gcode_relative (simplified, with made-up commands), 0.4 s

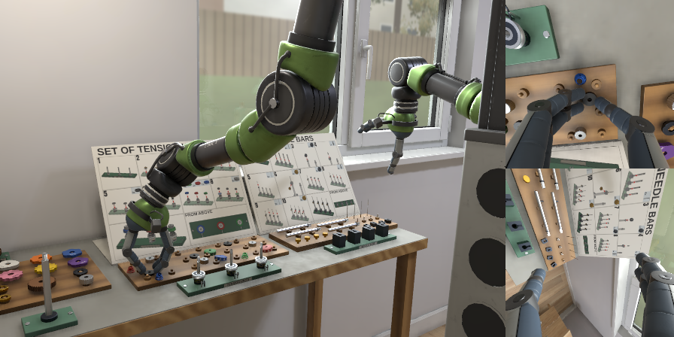R 457 -266 256, 69 -8 -72, 72 4 69, 126, tips 0 -75 146, 12 74 147, -12 74 147. L 472 397 30, 0 0 -100, 18 98 0, 14, tips 0 16 145, 12 -15 146, -12 -15 146. Base. Camera -420 669 423, 84 -50 -19, -51 -86 2

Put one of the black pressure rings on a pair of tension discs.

T2 G91 G1 X0.3 Y-0.5 Z-0.2 A0.0 B0.0 C0.0 S5.4
T2 M100 (thumb) 0.0 -4.4 0.5
T2 M100 (index) 0.0 4.4 -0.3
T2 M100 (middle) 0.0 3.4 -0.3
